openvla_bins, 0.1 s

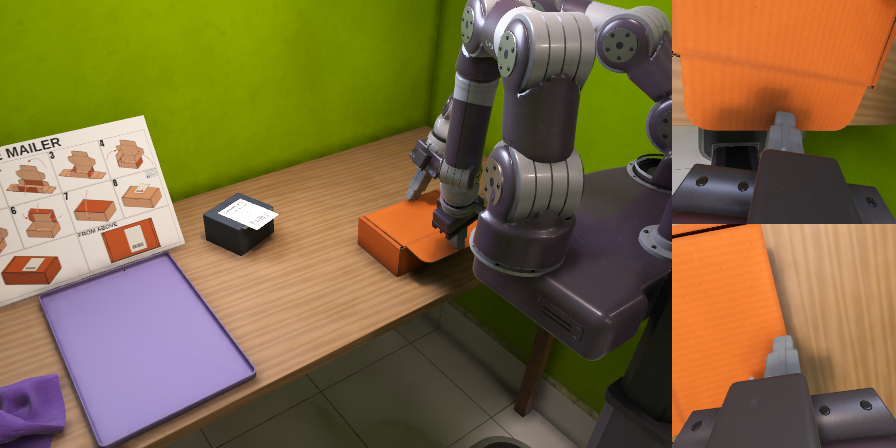R 181 -70 1350, -39 79 47, -50 -61 62, 0. L 253 37 1204, 14 59 79, 80 -54 27, 0. Base. Camera 790, 2 -83 -56

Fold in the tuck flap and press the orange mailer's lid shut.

128 128 128 128 128 128 0 129 134 130 128 128 128 0 128 128 128
